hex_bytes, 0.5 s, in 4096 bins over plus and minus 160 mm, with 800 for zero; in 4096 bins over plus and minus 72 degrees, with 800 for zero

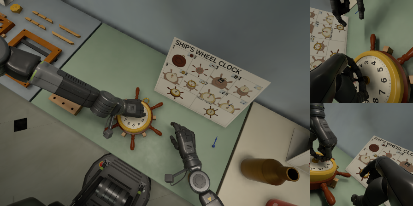R 115 676 101, -28 81 52, 0 -55 84, 30, tips 14 16 125, 15 77 125, 6 43 74, -10 40 66, -22 39 59. L -55 712 185, -9 98 20, -100 -9 2, 3, tips 18 -34 106, 19 -58 108, 7 -45 64, -10 -42 57, -22 -42 52. Base. Camera 788, 6 95 32, 100 -6 0

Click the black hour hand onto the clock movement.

800800800800800800B1780080080080080080080080080080080080080080080081F80182C81281A7F1FF0800800800800800800800800800800800800800800800800800800
